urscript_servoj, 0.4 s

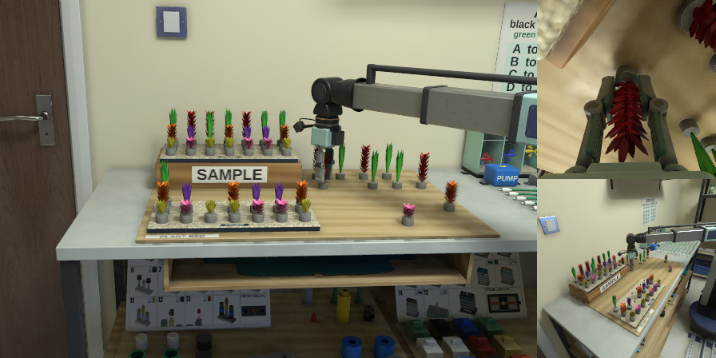R joints 54 89 177 177 0 -89 -9, 528 -658 48, 0 0 -100, -70 -71 0, 25. Torso joints 658. Base. Camera 836 690 445, -11 -95 -29, -99 11 3
servoj([0.9421, 1.5551, 0.177, 0.177, 0.0006, -1.5550, -0.1603])
rq_move(189)
set_torso([0.658])
set_base([0.000, 0.000, 0.0000])

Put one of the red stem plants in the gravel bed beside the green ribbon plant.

servoj([0.8985, 1.6011, 0.181, 0.181, 0.0004, -1.6011, -0.1167])
rq_move(202)
